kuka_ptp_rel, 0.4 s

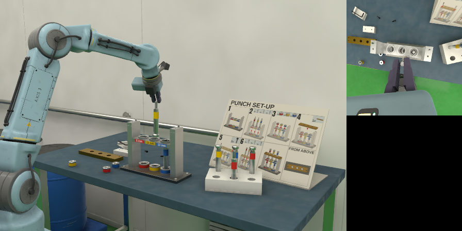R joints -13 18 -29 89 20 58 117, 631 -38 299, 53 19 -83, 31 -95 -2, 9. Torso joints 377. Base. Camera -463 -901 497, 80 58 -18, 59 -81 0

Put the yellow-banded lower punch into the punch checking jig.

PTP_REL {A1 -1.32, A2 3.00, A3 1.11, A4 -3.28, A5 0.85, A6 -0.23, A7 1.27}
GRIP(0.0)
